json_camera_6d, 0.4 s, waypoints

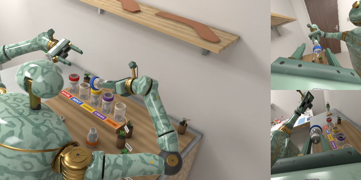R -117 -26 1152, -78 -7 62, 61 -25 75, 30. L -278 -149 1208, 79 42 -45, -59 72 -36, 68. Base. Camera 929, 15 -84 -52
{"right": {"position": [-0.117, -0.026, 1.152], "rotation": [-0.101, -0.967, -0.235, 0.614, -0.246, 0.750], "gripper": 0.030}, "left": {"position": [-0.278, -0.149, 1.208], "rotation": [-0.168, -0.550, -0.818, -0.594, 0.719, -0.361], "gripper": 0.068}, "base": [0.000, 0.000, 0.000]}

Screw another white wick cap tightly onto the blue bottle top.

{"right": {"position": [-0.158, -0.070, 1.155], "rotation": [-0.369, -0.454, -0.811, 0.475, -0.842, 0.256], "gripper": 0.025}, "left": {"position": [-0.278, -0.149, 1.209], "rotation": [-0.167, -0.551, -0.818, -0.594, 0.718, -0.363], "gripper": 0.068}, "base": [0.000, 0.000, 0.000]}
